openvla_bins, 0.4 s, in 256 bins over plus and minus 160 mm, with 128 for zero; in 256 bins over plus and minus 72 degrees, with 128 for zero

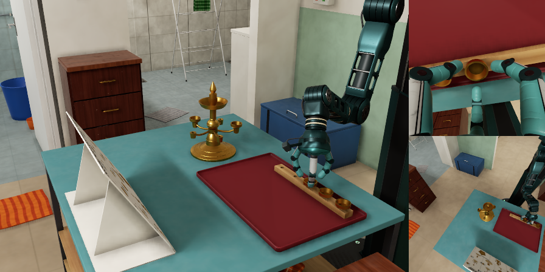R 322 123 1257, 3 89 45, 21 -44 87, 52, tips 0 -34 152, 30 17 152, -30 17 152. Base. Camera 677, -1 -92 -40

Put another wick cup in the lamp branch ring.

128 136 132 128 127 128 90 128 128 128 128 128 128 128 128 128 128 128 128
